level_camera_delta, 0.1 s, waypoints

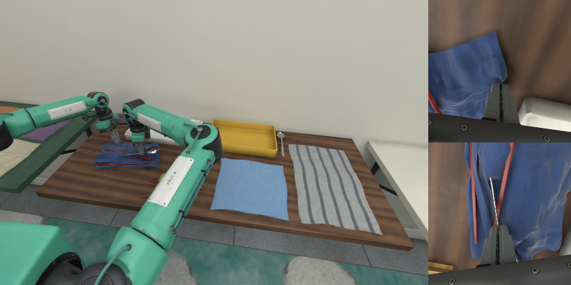R -297 647 741, -5 100 -2, -23 1 97, 2. L -442 673 844, 23 96 -14, 16 10 98, 2. Base. Camera 698, 2 62 78, 100 -4 0

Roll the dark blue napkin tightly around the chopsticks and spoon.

R488487498500500500501 L500499500502500500502 B500501500
